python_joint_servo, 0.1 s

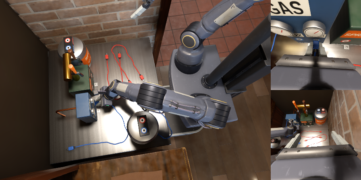R joints 44 -33 27 107 15 58 149, 367 -278 506, 67 6 -74, 9 -100 0, 110. L joints -23 67 -2 87 81 -33 106, 614 15 75, 62 9 -78, 1 -99 -10, 19. Torso joints 581. Base. Camera 421 304 1142, -3 -30 -95, -99 13 -1
right.servo_j([0.761, -0.568, 0.465, 1.874, 0.266, 1.007, 2.604])
right.gripper.move(0.110)
left.servo_j([-0.403, 1.171, -0.039, 1.522, 1.408, -0.570, 1.849])
left.gripper.move(0.019)
torso.move(0.581)
base.move(0.000, 0.000, 0.000)

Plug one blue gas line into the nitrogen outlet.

right.servo_j([0.763, -0.566, 0.469, 1.872, 0.265, 1.006, 2.606])
left.servo_j([-0.390, 1.190, -0.045, 1.473, 1.404, -0.560, 1.830])
left.gripper.move(0.000)
